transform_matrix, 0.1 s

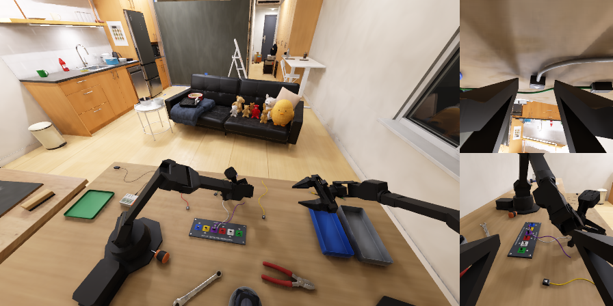R 338 -122 194, -30 94 -15, 95 31 2, 66. L 424 194 16, 42 63 -65, -83 56 0, 32. Camera -78 25 681, 75 22 -62, 29 -96 0
right matrix: -0.063 0.952 -0.301 0.338 0.139 0.307 0.941 -0.122 0.988 0.017 -0.152 0.194; gripper: 0.066
left matrix: -0.362 -0.830 0.425 0.424 -0.536 0.558 0.634 0.194 -0.763 0.001 -0.647 0.016; gripper: 0.032

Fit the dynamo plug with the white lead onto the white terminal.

right matrix: -0.063 0.952 -0.300 0.338 0.140 0.306 0.942 -0.122 0.988 0.018 -0.152 0.195
left matrix: -0.361 -0.830 0.425 0.424 -0.536 0.558 0.634 0.194 -0.763 0.002 -0.646 0.015; gripper: 0.024
